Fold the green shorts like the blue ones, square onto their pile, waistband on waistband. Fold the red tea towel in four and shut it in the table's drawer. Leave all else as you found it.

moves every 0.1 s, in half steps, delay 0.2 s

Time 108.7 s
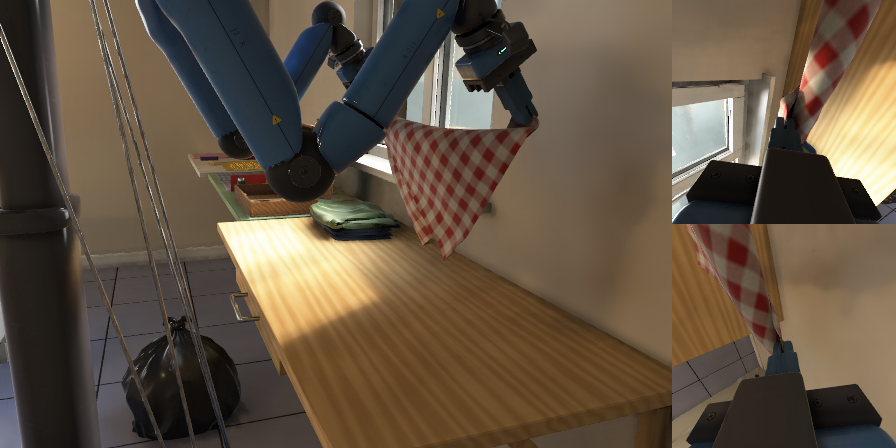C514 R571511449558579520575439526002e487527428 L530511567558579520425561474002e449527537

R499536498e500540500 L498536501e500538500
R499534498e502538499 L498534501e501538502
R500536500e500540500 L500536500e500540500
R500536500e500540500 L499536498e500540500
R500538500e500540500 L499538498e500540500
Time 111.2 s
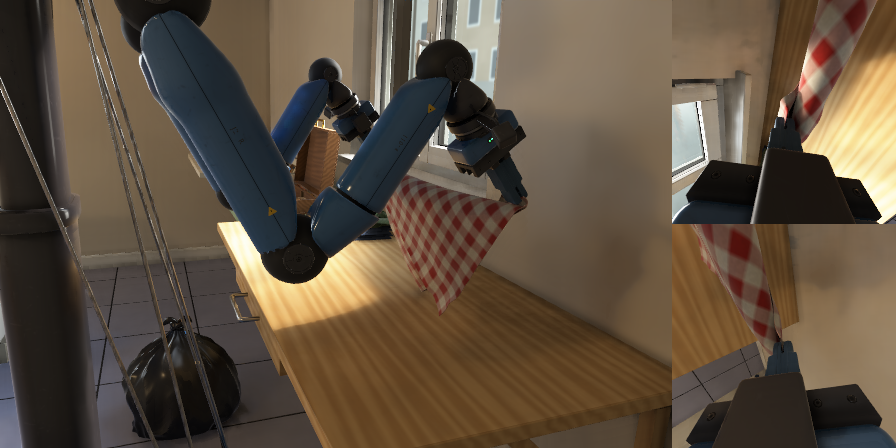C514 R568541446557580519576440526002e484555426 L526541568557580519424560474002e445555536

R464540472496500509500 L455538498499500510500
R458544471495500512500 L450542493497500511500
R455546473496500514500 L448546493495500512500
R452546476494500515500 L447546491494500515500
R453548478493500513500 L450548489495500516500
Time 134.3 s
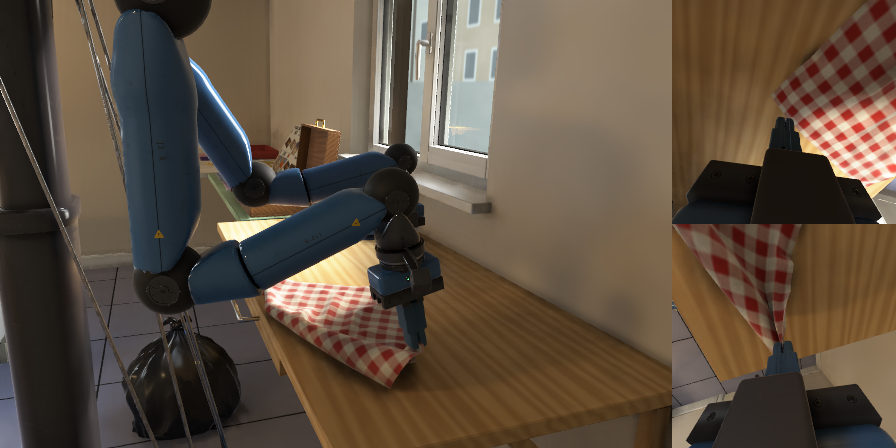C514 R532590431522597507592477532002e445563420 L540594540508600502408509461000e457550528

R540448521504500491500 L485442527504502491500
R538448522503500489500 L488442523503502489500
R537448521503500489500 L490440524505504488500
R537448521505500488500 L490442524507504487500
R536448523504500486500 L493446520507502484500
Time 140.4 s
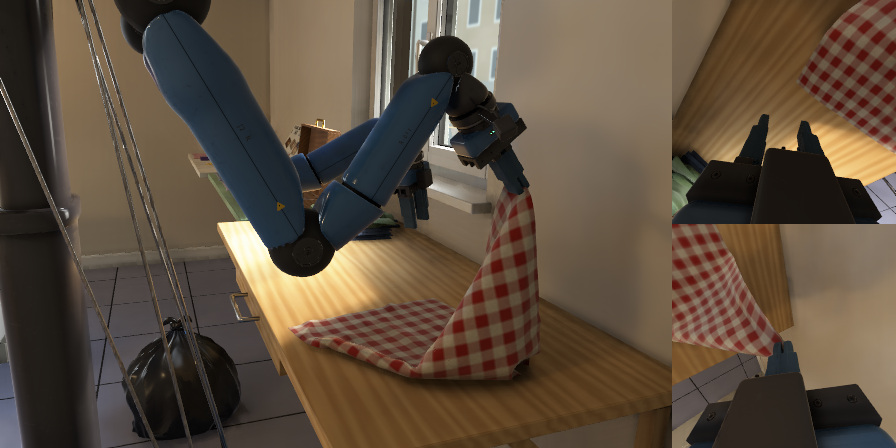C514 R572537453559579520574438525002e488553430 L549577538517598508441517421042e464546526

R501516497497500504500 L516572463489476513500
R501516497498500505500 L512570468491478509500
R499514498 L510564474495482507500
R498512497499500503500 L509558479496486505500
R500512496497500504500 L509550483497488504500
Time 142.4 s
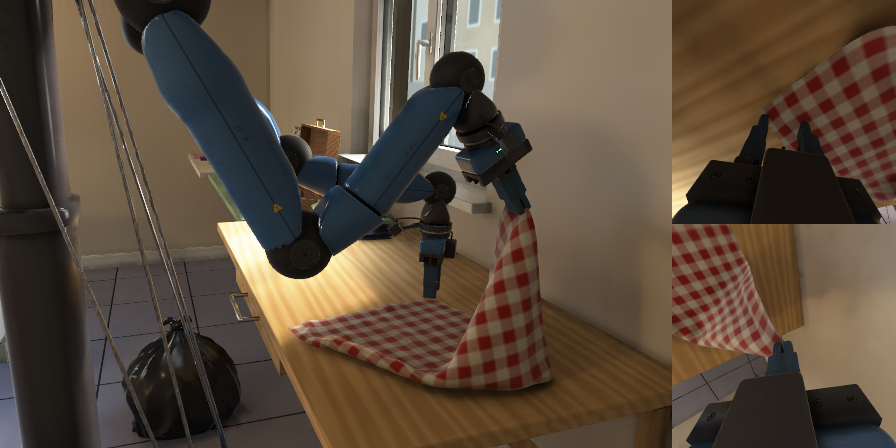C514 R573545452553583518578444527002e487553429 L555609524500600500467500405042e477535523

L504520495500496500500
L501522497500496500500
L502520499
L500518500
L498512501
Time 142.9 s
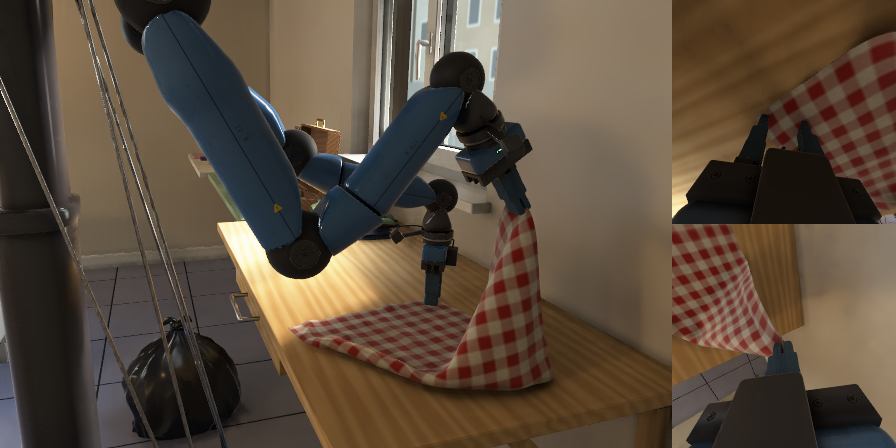C514 R573545452553583518578444527002e487553429 L556613524500600500469500405042e479532523

L498506501500500500496
hold
hold
R501502502
hold
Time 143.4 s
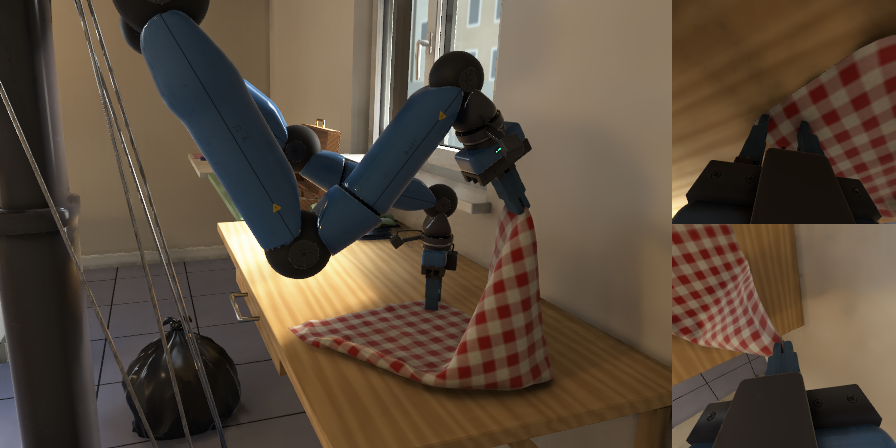C514 R572544451553583518578444527002e487553429 L556615524500600500470501405042e481530523

L497506499
L497506499500500500496
hold
hold
L497506499498500501496
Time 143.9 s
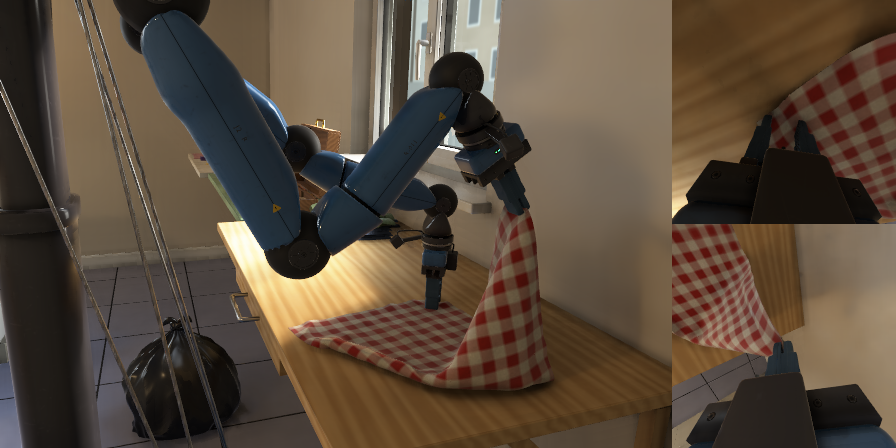C514 R572545452553583518578444527002e487553429 L556615524500600501470501405035e481530523

hold
hold
L497506499500500500496
hold
hold
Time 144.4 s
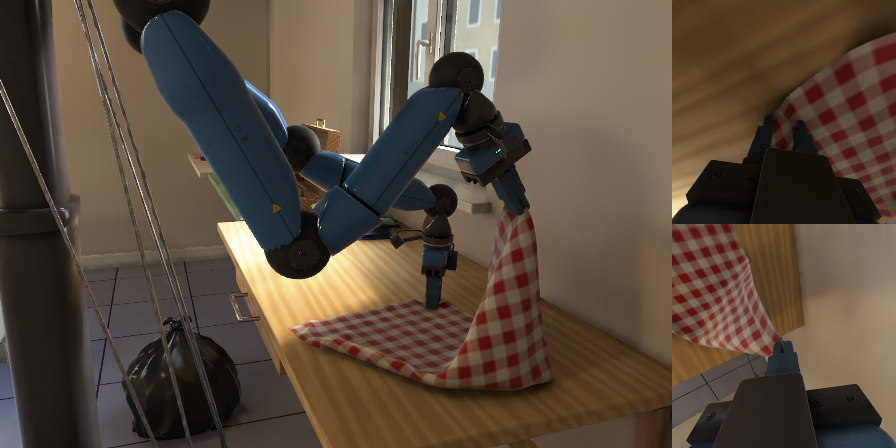C514 R572545452553583518578444527002e487553429 L556615524500600500470500405031e481530523

L497506499498500501497
L497506499498500501497
hold
L497506499500500500496
hold
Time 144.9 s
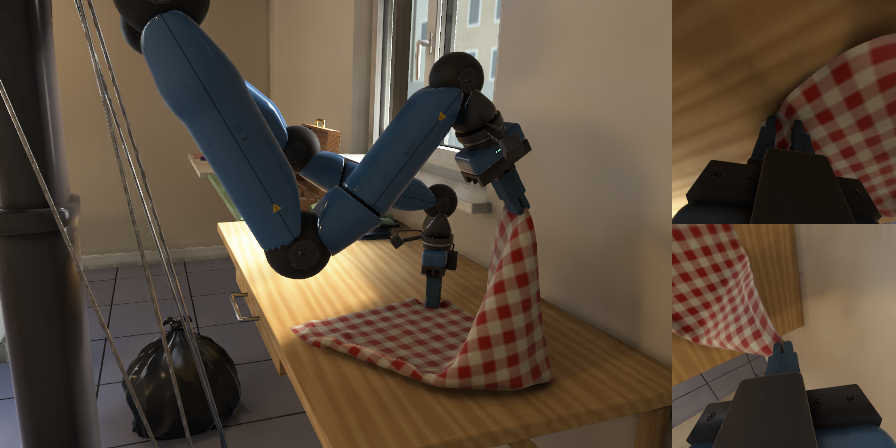C514 R572545452553583518578444527002e487553429 L556615524501600500470500405024e481530523

L497506499498500501496
hold
hold
L497506499500500500496
hold
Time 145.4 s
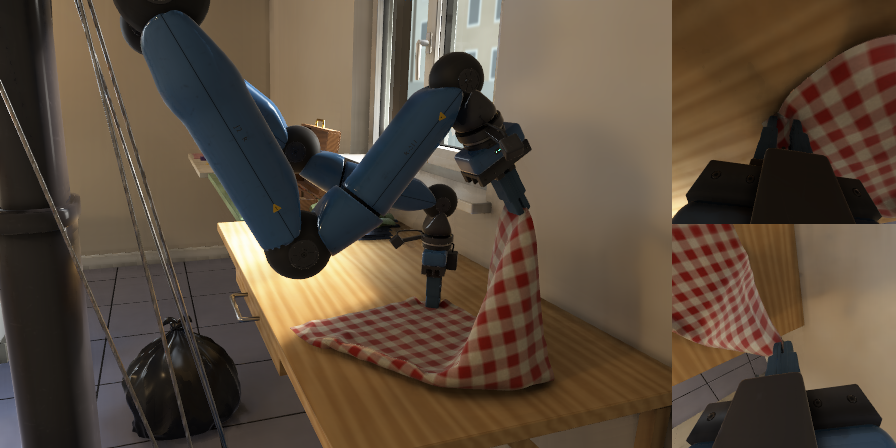C514 R572545452553583518578444527002e487553429 L556615524501600500470500405020e481530523

hold
L497506499498502501496
hold
hold
L497506499500500500493
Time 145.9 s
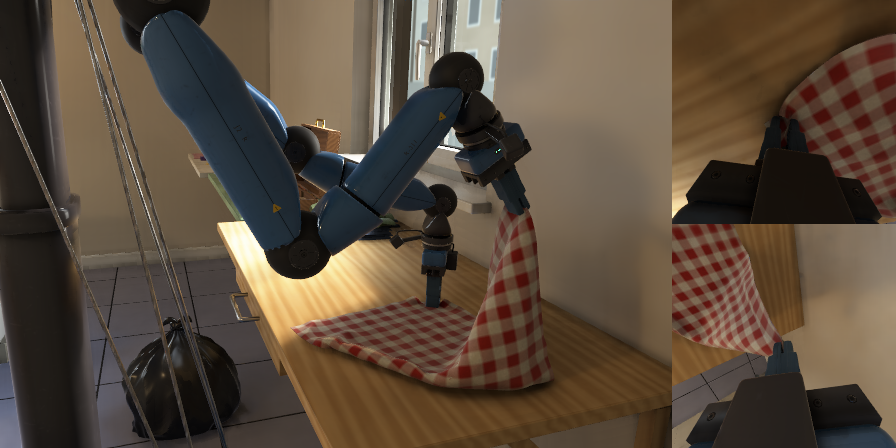C514 R572545452553583518578444527002e487553429 L556615524501600500469500405013e481531523

L497506499500500500493
hold
hold
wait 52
R500498500 L497496499
L496486500
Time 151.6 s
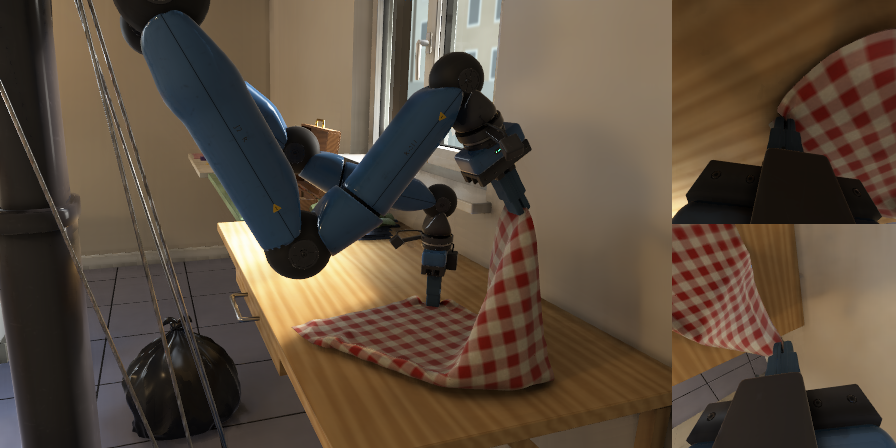C514 R572545452553583518578444527002e487553429 L556615524501600500469501405003e480531523

R500496500499500498500 L498474501500504500495
R500494500 L497466502
R497494499501500497500 L497460502500506500500
R497494499 L495458503500508500500
R500494500501500497500 L494452506503512496500
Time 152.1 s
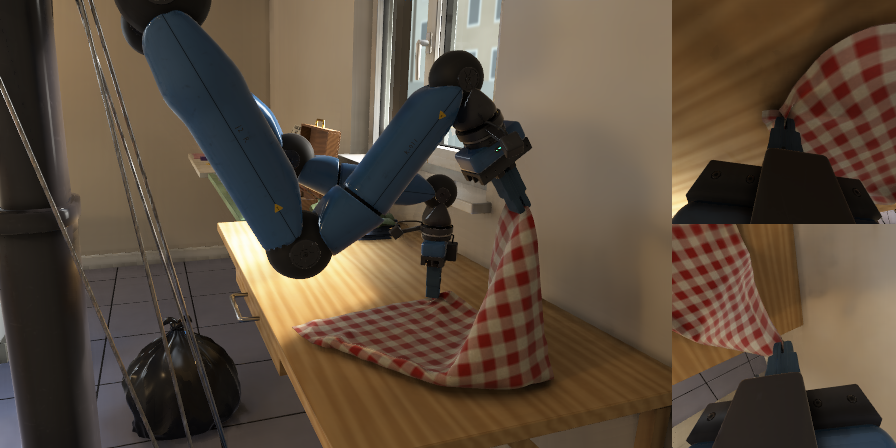C514 R573544452554582518578443527002e487553429 L556609524501600500467500406002e477534523

R501492502 L491450509504516495500
R498490501501500497500 L488448516505520493500
R498488501 L486444524505522493500
R498490501501500497500 L482444529505522493500
R499490503501500497500 L481444531505522493500
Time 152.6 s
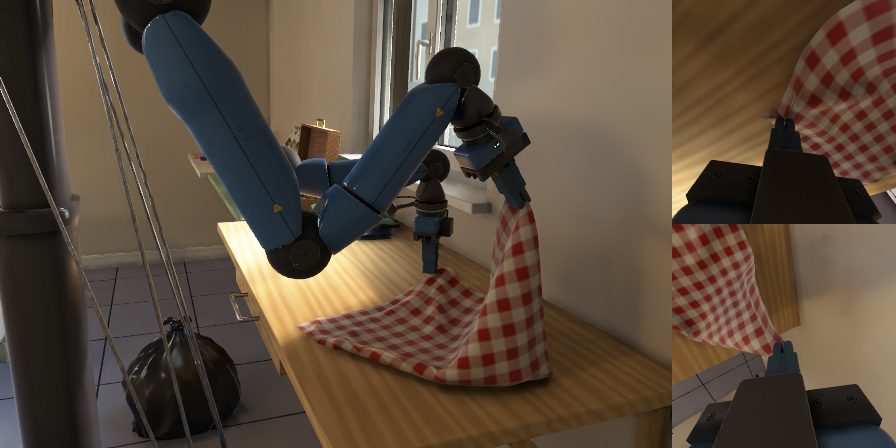C514 R572542452556581519576441526002e487553429 L553594527507600503452506412002e469542524

R499490503501500497500 L479446532505522493500
R499490503501500497500 L479446532505522493500
R499490503501500497500 L481448531505520493500
R498490501503500496500 L483448530507520492500
R498488501 L484448529509518491500
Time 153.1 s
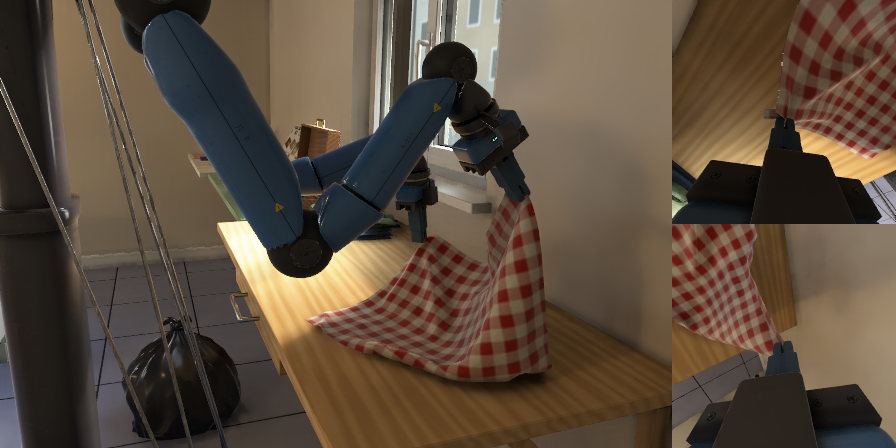C514 R572539452558579519575439526002e487553430 L548580535515599505437513423002e464546526

R498488501501500497500 L484450529511516487500
R499486503500500496500 L485450531511516487500
R497486504 L485450531511516487500
R497486504503498496500 L484452529511516487500
R498488501503498496500 L484452529513516486500
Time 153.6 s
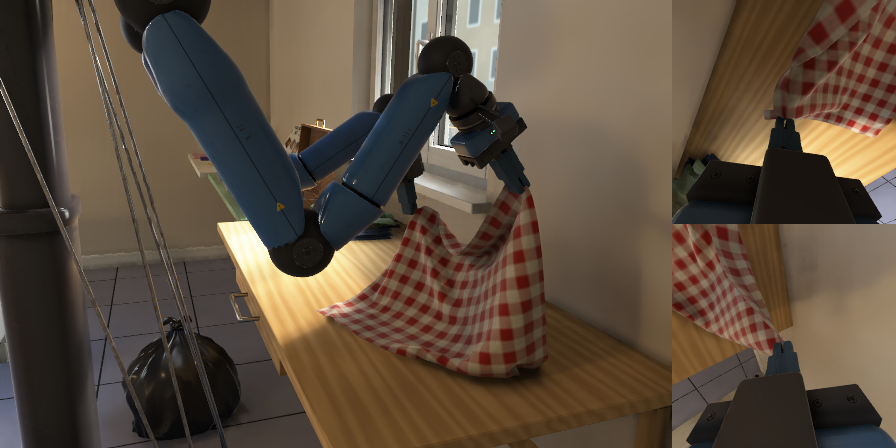C514 R572536453560577520573437525002e488553430 L544566544527596510428527436002e459549528

R500488500501500497500 L486452528513516486500
R498486501501502497500 L486452528511516487500
R499486503500500496500 L488450527510516485500
R499486503502500495500 L487448526510516485500
R497486504 L486446524513514486500
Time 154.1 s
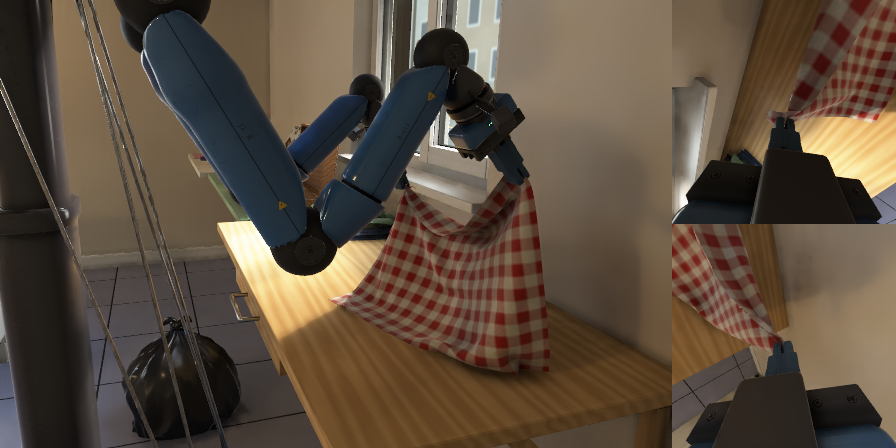C514 R572532454563575521571434525002e489552430 L540551552543589515424545453002e455551531

R497486504501500497500 L487446521513512486500
R499486503501500497500 L490448519512508484500
R499486503501500497500 L491450517512508484500
R497488504501500497500 L492456514511508487500
R497490504 L493460513509506488500
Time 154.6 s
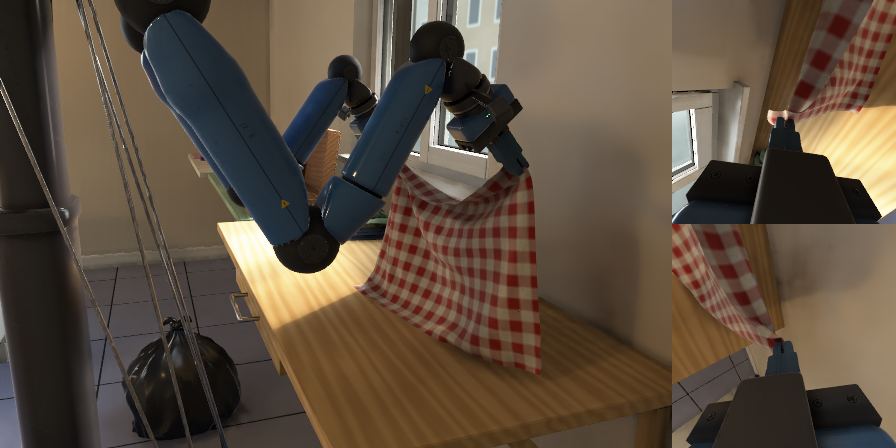C514 R571528454565573522569432524002e490552431 L536537558557580520427560467002e454551534

R499490503501500497500 L495462512508504489500
R499492503 L496468509507504492500
R499492503 L495474507507504492500
R498494501 L496478505506504494500
L497486502503502496500
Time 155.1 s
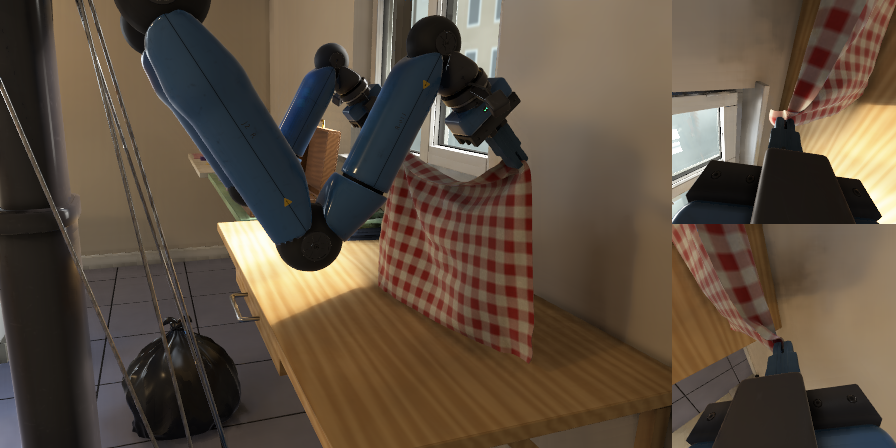C514 R571527455566572522568431524002e490551431 L535528561564574522431568474002e454551535

hold
hold
R500498500
hold
hold
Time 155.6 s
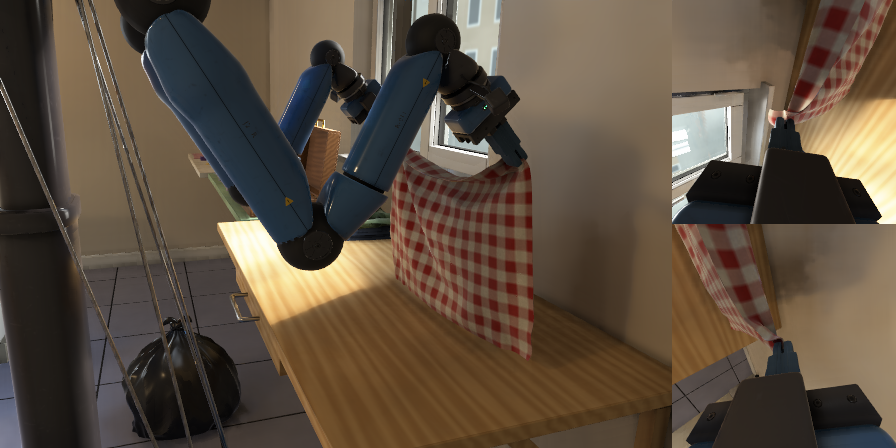C514 R571526455566572522568431524002e491551432 L535526561566572523432570477002e454551535

hold
hold
hold
hold
hold
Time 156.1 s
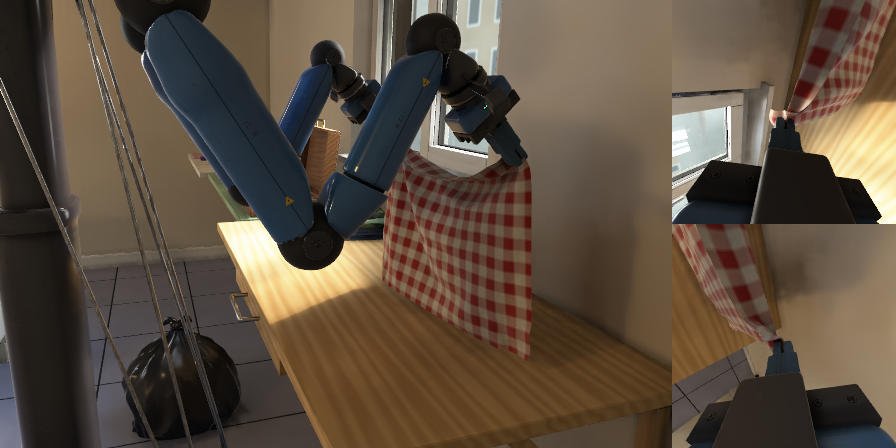C514 R571526455566572522568431524002e491551432 L535526561566572523432570476002e454551535

hold
hold
hold
hold
hold
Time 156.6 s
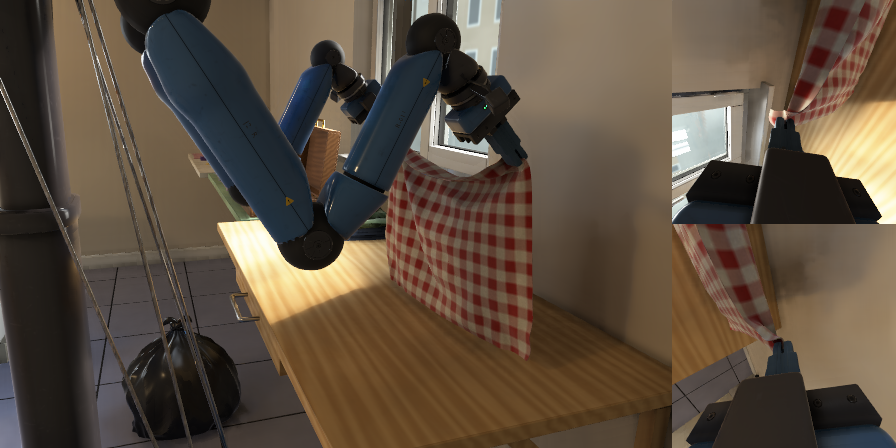C514 R571526455566572522568431524002e491551432 L535526561566572523432570476002e454551535

hold
hold
hold
hold
hold
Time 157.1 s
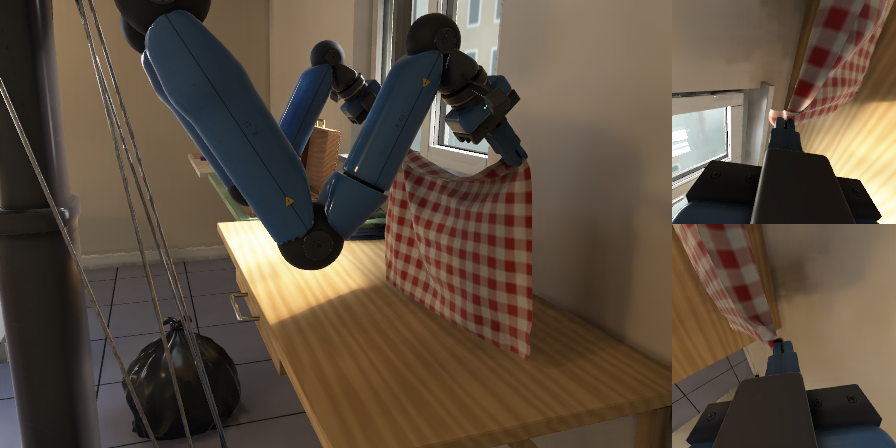C514 R571526455566572522568431524002e491551432 L535526561566572523432570476002e454551535

hold
hold
hold
hold
hold
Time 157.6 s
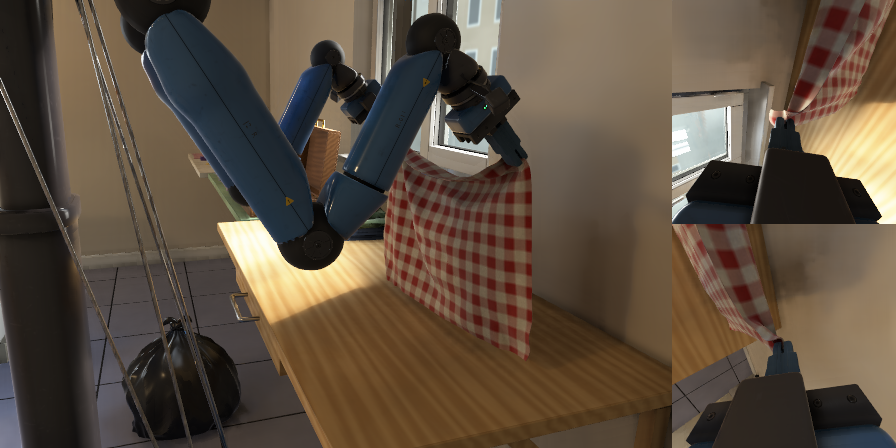C514 R571526455566572522568431524002e491551432 L535526561566572523432570476002e454551535

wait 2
R494504497 L495504498
R488508495 L488508495
R483510494 L483510494501500502500
R478514494 L480512493
R475518491499500503500 L475518491499500503500
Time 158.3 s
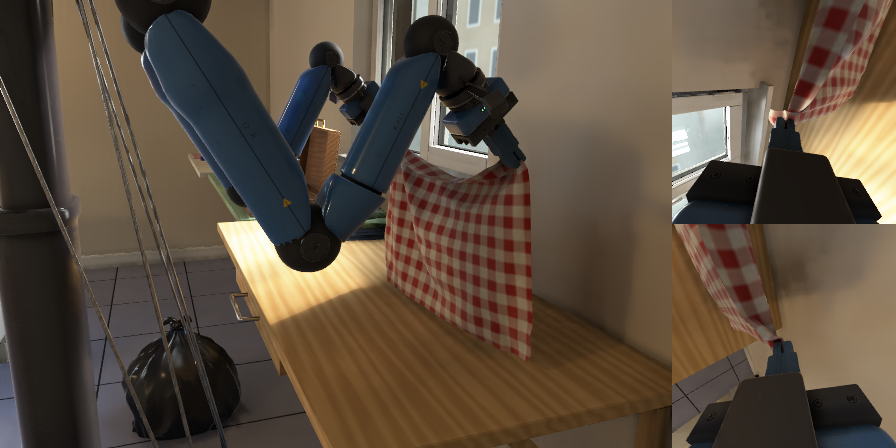C514 R570527455566572522568431524002e488552431 L533527561566572523432570477002e452552535

R472522491 L472522491
R469524490499500503500 L469524490499502503500
R466528489498500505500 L466528489498502505500
R465530487498500505500 L465532487497500506500
R466532489498500505500 L466532489497500506500
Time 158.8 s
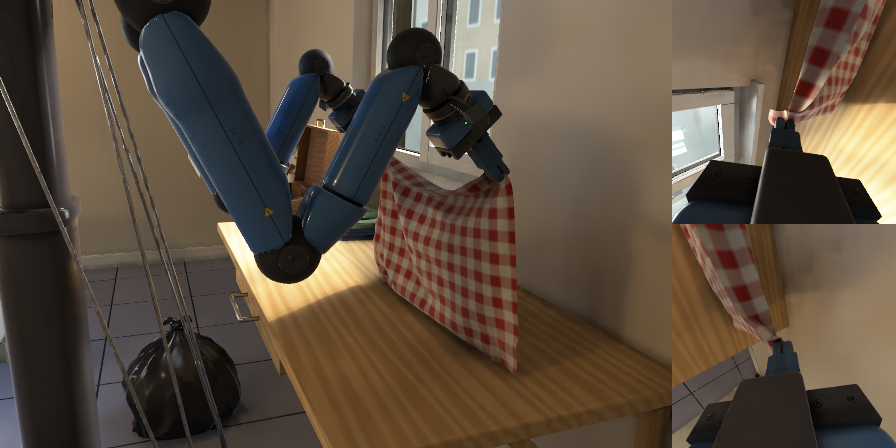C514 R562533452564574522570432524002e480556429 L526533558564574522430568477002e444556532

R466532489497500506500 L466532489498500505500
R468532488497500506500 L466532489498500505500
R468532488497500506500 L468532488499500507500
R468532488498500508500 L468532488498500508500
R468534488499500507500 L468532488497500506500
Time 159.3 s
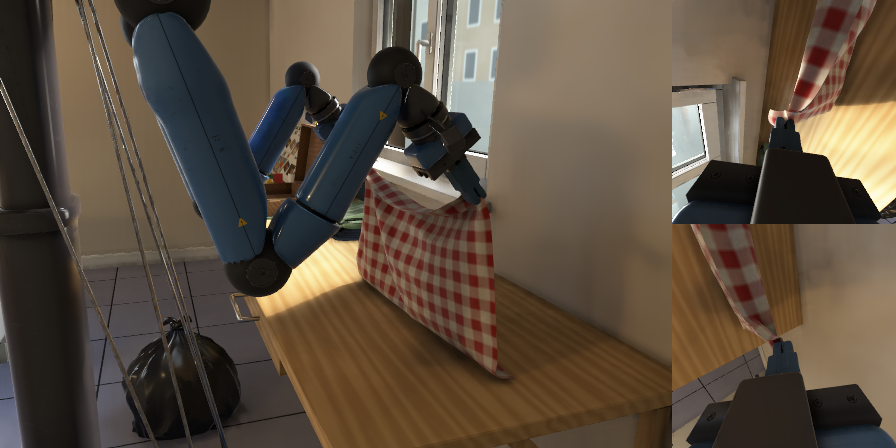C514 R553542449560578520574437525002e470560426 L516542555560578520427563475002e433560529

R469534490498500505500 L469534490497500506500
R469534490497500506500 L467536491498500508500
R466534489498500508500 L467536491498500508500
R468536488498500508500 L469534490498500508500
R471536489498500508500 L471534489498500508500
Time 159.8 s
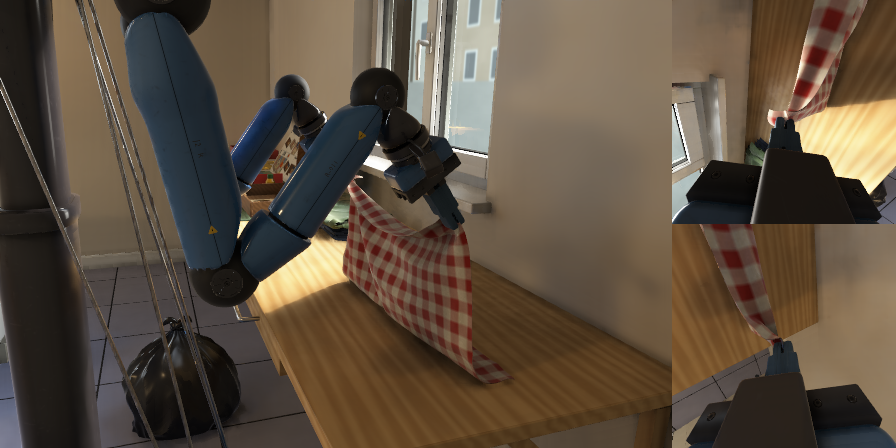C514 R545550446555581518577442526002e461562424 L509551552555582519423558474002e425562526

R472536491498500508500 L471536489498500508500
R472536491498500508500 L471536489498500508500
R473534492496500509500 L475534491498500508500
R475530493497500506500 L477530492497500506500
R480526493497500506500 L480526493498500505500
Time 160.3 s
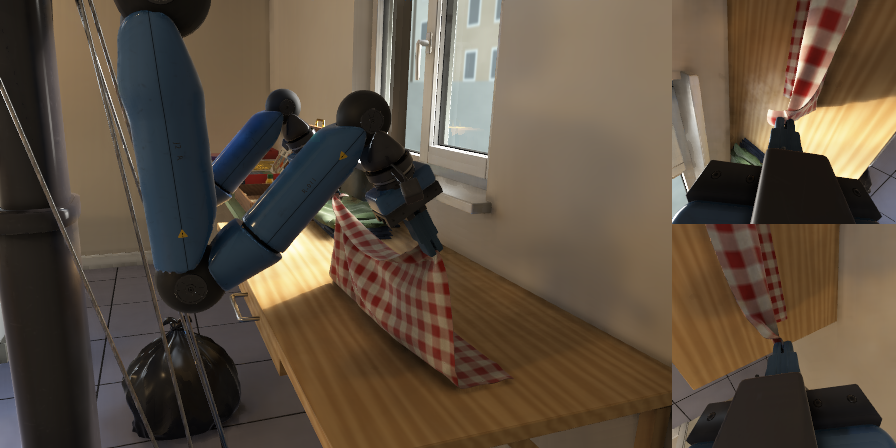C514 R537561443549586517581448528002e450563421 L500561549548586517419551472002e414563523

R483522494498500505500 L481522495498500505500
R488518495498500505500 L486518496
R491514496 L489514497497500504500
R494508497 L495508498
R497502499
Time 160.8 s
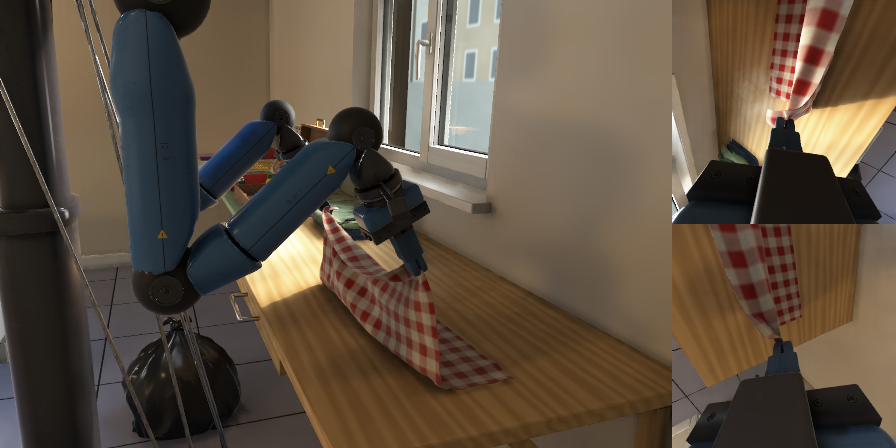C514 R532567442544589515584454529002e443563420 L495568548544588515416547471002e407563521

hold
hold
hold
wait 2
R505506502499502503500 L504506503499500503500
R512512500499504507500 L508512502497496504500
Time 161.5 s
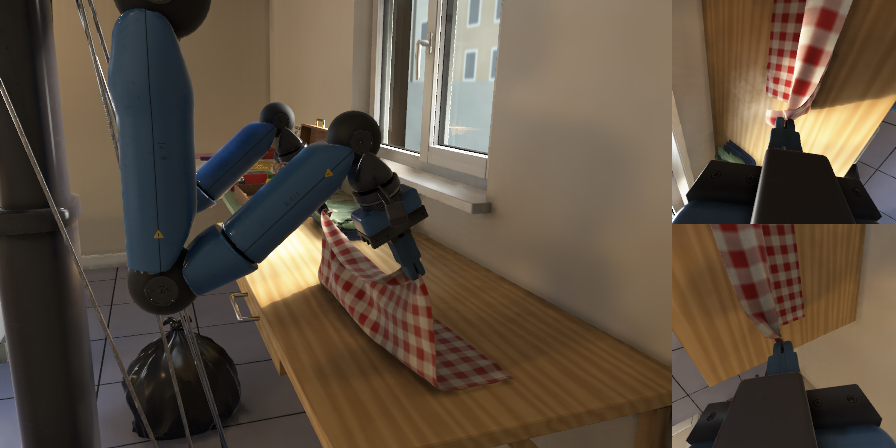C514 R531568442543589515584454529002e442563419 L495569548543589515416546471002e407563521

R517518502500506509500 L514518504495494507500
R522522502500506509500 L516522505493494508500
R525526504500508512500 L519526505491492509500
R527528503501512513500 L520528507492488511500
R528528505501514513500 L521528509492486511500
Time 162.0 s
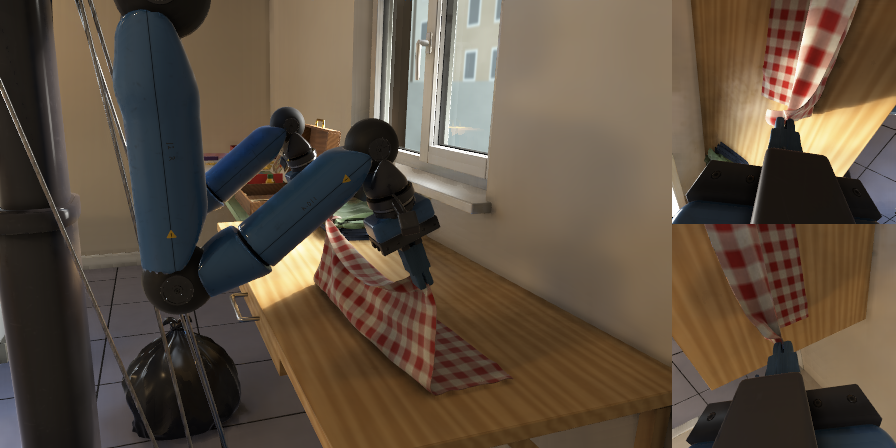C514 R535573442538592513588460525002e447563420 L498573548538592512415540465002e411563522

R529528507501516513500 L524528510491484509500
R530528508500516512500 L525528509491484509500
R531526506500516512500 L525526507491484509500
R531524506501518513500 L525524507493482508500
R529524507502518512500 L525524507493482508500
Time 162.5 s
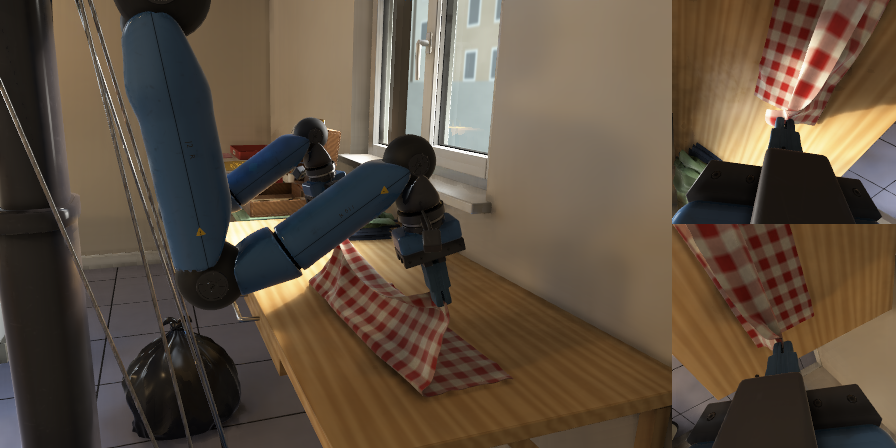C514 R544582444526596508596473511002e460562423 L505582551526596509418527449002e422562525

R527524508501516511500 L523524508491484509500
R526522506500516512500 L523522508491484509500
R527522508500518512500 L523522508494484510500
R527522508498518513500 L523522508494484510500
R526520506497516511500 L522520506494482510500
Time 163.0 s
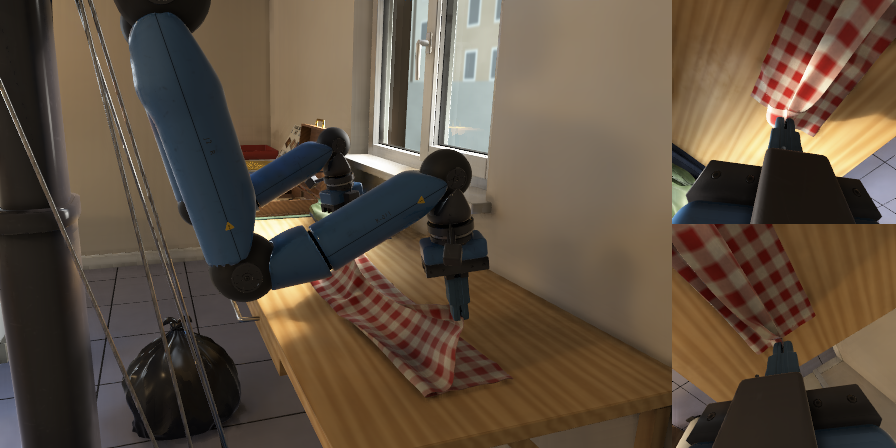C514 R551588446517598505599483496002e468560425 L511588553517598506425517436002e429561528

R526518506497516511500 L522518506494482510500
R525518507497516511500 L522518506494484510500
R523516508499514510500 L520516507494486510500
R519512505500512509500 L517514506496488509500
R516510505499512507500 L514510504497490506500
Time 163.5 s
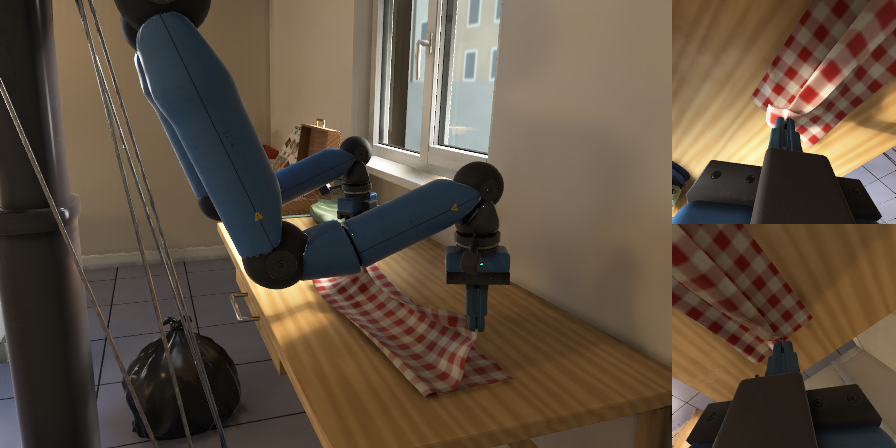C514 R558594448506600501598494481002e479557428 L517594555506600503434506425002e439558531

R512508505498510505500 L511508503497490504500
R508506502498506505500 L508506502497492504500
hold
hold
R500498500
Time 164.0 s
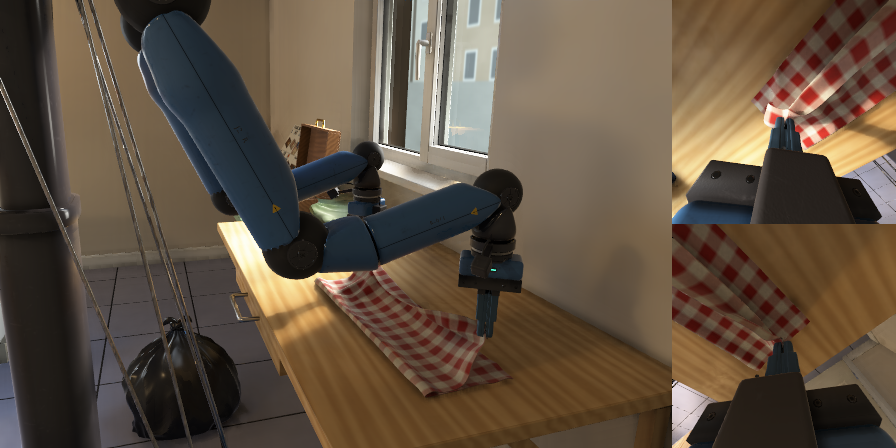C514 R562596449500600500596500473002e486554430 L521597556500600500441500419002e446555533

hold
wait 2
R503506501500502500500 L503504501500498500500
R505512502500504500500 L505510502500496500500
R506516503500506500500 L508516502500496500500
R508518502500506500500 L509520504500494500500
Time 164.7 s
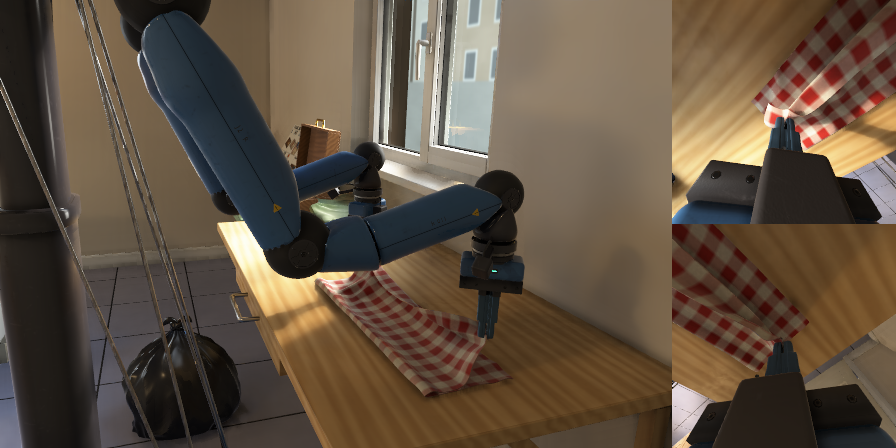C514 R563598449500600500596500472002e486553430 L521598556500600500442500419002e446555533

R508522502500506500500 L509524504500494500500
R508524502500508500500 L508524502500494500500
R505526502502506499500 L505524502500492500500
R503526501502506499500 L504524503500492500500
R500526500500506500500 L503526501500494500500
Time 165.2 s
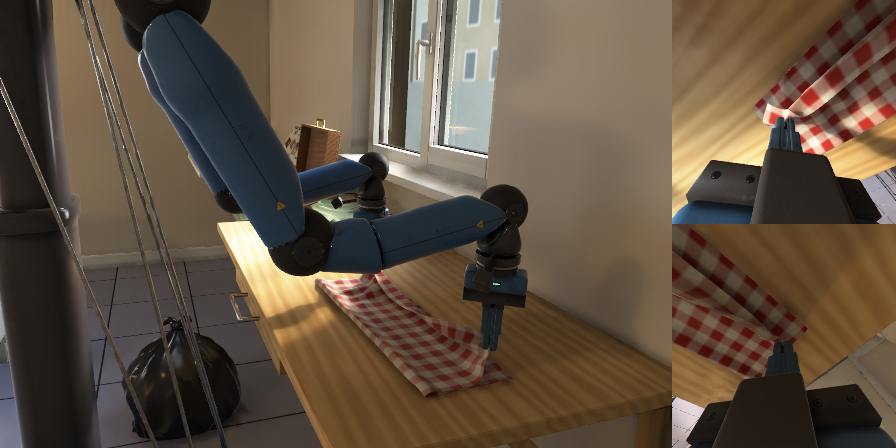C514 R565603450500600500594500466002e488553431 L523604557500600500446500416002e447555533

R503526501500506500500 L503526501499494498500
R503524501500506500500 L502524499500494500500
R501522502500506500500 L500522500500494500500
R500518500500504500500 L501518502
R500514500500504500500 L500514500500498500500
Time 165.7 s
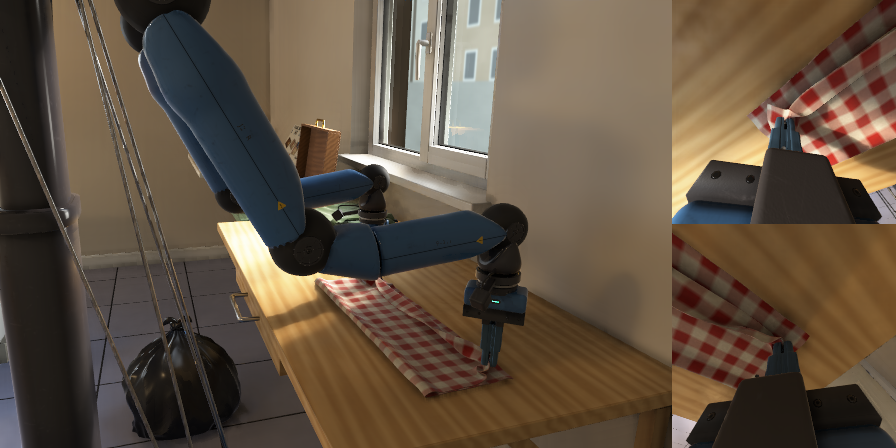C514 R566610450500600500592500461002e488553431 L524611557500600500451500413002e447555533

L500508500
R500502500
hold
hold
hold
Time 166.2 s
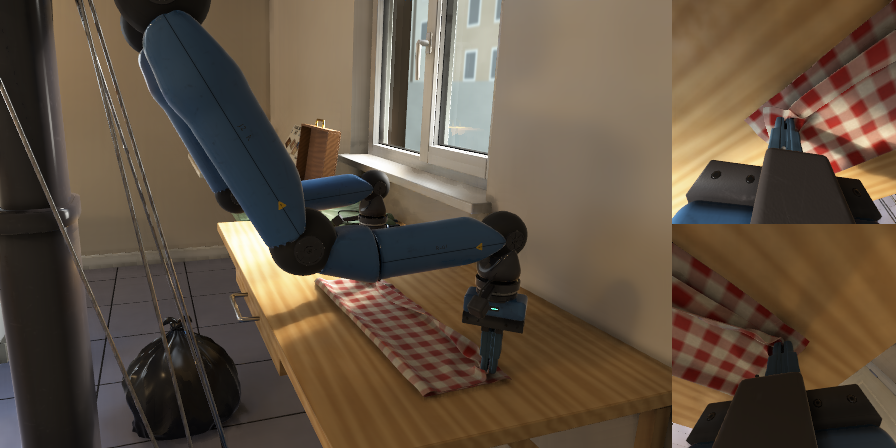C514 R566613450500600500591500459002e488552431 L524613557500600500452500412002e448555533

R500498500500500500512 L500496500500498500512
R500496500500500500531 L500494500500498500531
R500494500 L500494500
R500494500500500500540 L500496500500500500540
R502494499500500500534 L501496502500500500540
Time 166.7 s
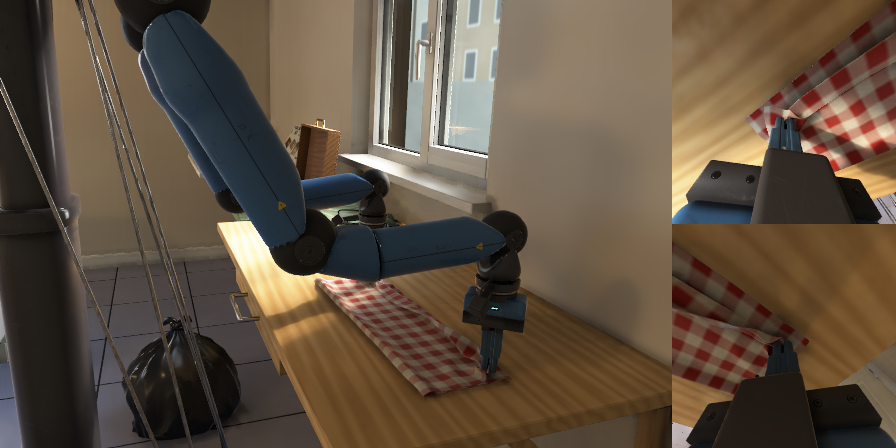C514 R566613450500600500591500459005e488552431 L524613557500600500453500412002e448555533

R503494498500500500525 L502494503500500500535
R505494497 L503494505
R507494496 L504494507
R510492494 L504494511
R515492494 L506490515
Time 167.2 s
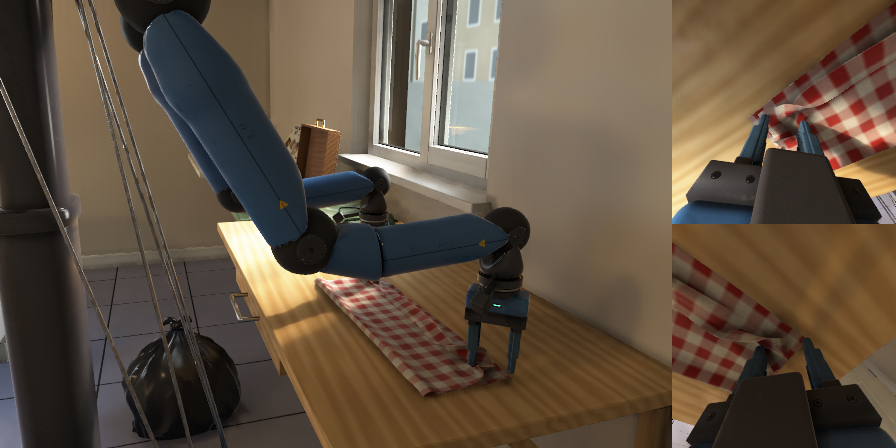C514 R567611449500600500591500459052e489552431 L525611558500600500453500412042e448554534

R520488491 L510486517
R524482489 L512482521
R522472490 L513474523
R517466490 L512466521
R515456494 L508456514
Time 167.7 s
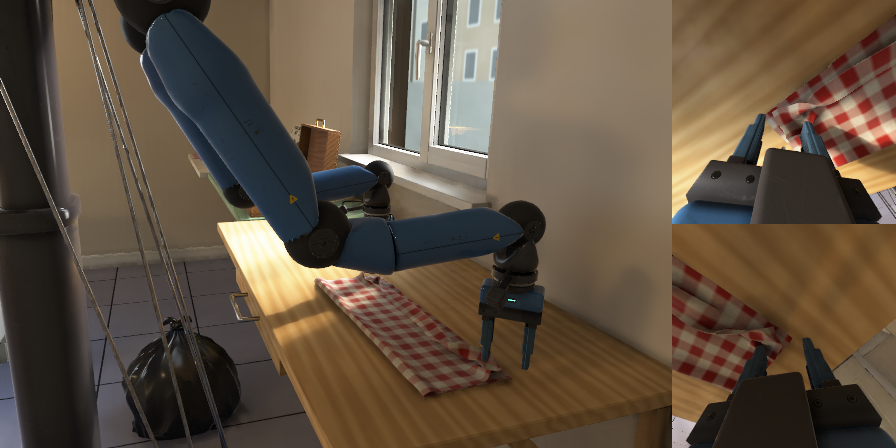C514 R572607447500600500591500459052e494549430 L527607563500600500453500412052e452552537

R509454495 L502454508
R505454497 L500454504
R502462499 L501462502
R500478500 L500478500
hold
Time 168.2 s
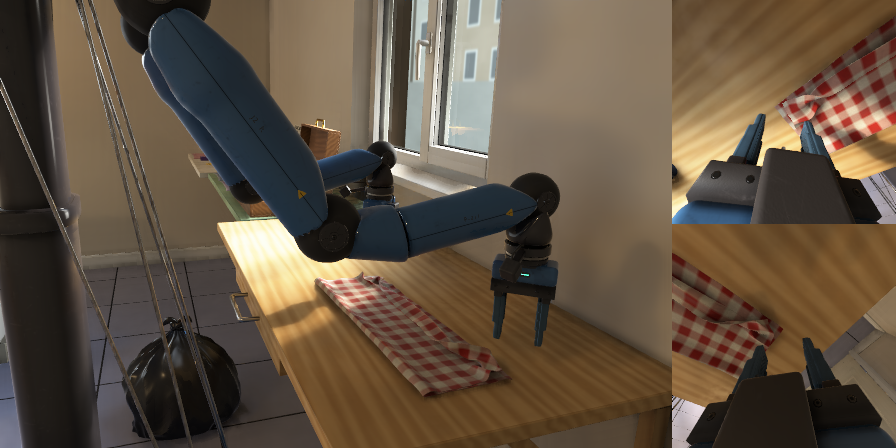C514 R575595446500600500591500459052e497547430 L529595566500600500453500412052e455550538

hold
L500500500
R498498501500502500503 L499498498500500500503
R491498505500506500500 L499498489500496500500
R482500513500510500507 L495500480500490500508
R475500521500514500500 L493500467500486500500
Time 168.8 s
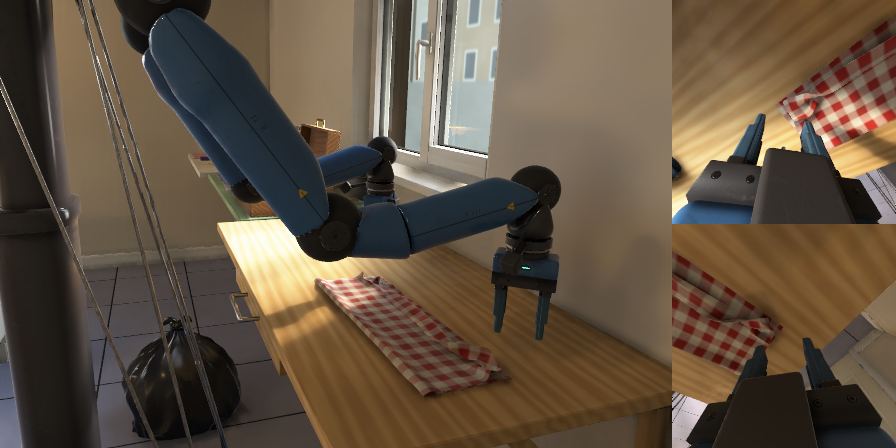C514 R575594446500600500591500459052e497547430 L529594566500600500453500412052e455550538

R469498527500518500507 L493500458500482500515
R460500531500522500500 L491500452500476500500
R456500536500526500507 L490500446500474500507
R454502537500528500500 L492500445500472500500
R454502537500528500507 L490500446500472500507
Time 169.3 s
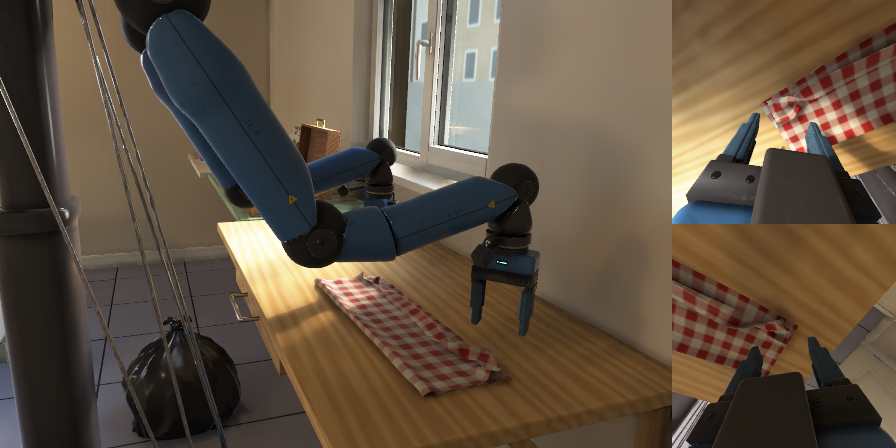C514 R567594452500600500584500446066e491551432 L527595556500600500467500406067e452552534

R454500537500528500500 L491500448499472498500
R454502537500528500505 L491502448499472498504
R453506538500528500500 L491506448498472501500
R449512540501528502504 L491512448498472501505
R450522542503528501500 L491522448500472500500
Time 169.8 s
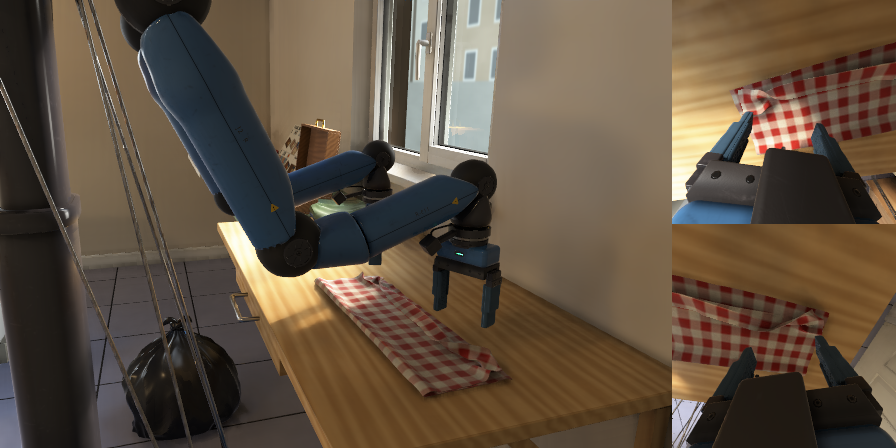C514 R553595463501600499564499423085e480556435 L525595540501600501496501400085e447555527

R452530541502528499505 L490530450500472500504
R460538534500526500500 L493536458500472500500
R471542526501526502500 L495542466500474500500
R482546517501520502500 L499546478498482501500
R492548511500512500500 L500548488497488499500
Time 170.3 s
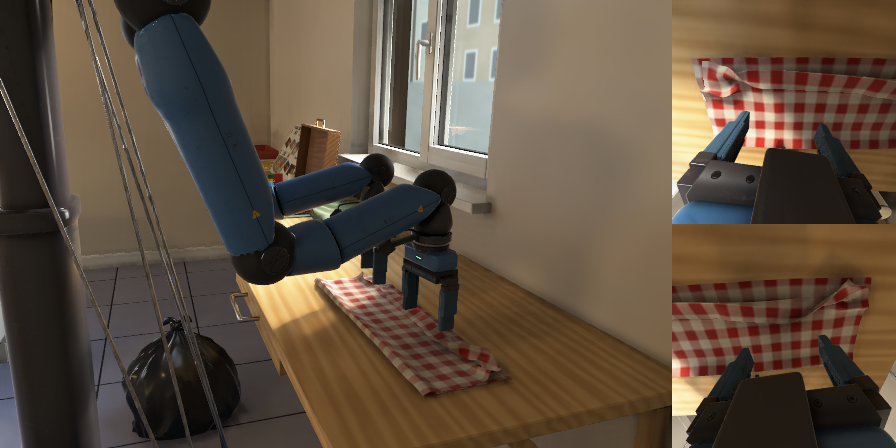C514 R542602473501600499544499410094e473558435 L523602528500600501521501402094e444557524

R497544506500506500500 L502544495499492498500
R499536503502504499500 L501536497
R505520502 L504520500500498500500
R510506501500502500500 L509506504
R517498502 L517498509
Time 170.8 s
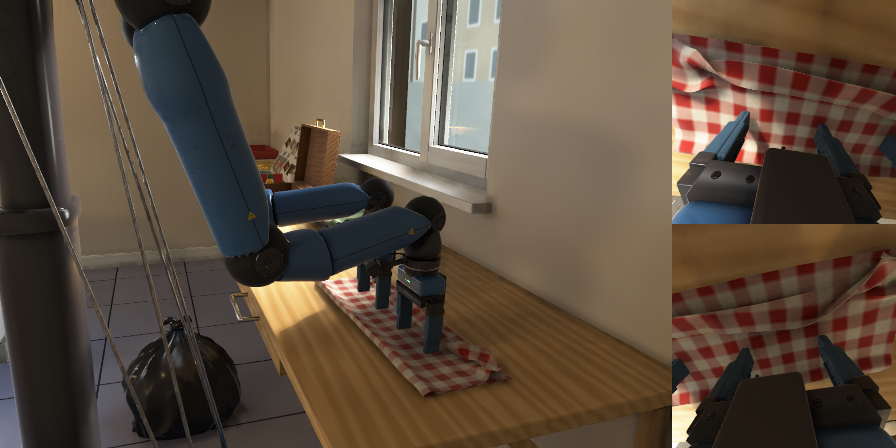C514 R539614476500600500533500406094e471559435 L523614524500600500532500405094e443557523

R522500502 L520498512
R529498502 L525498511
R531498503 L526500513
R533498502 L528498517
R533500502 L527500519
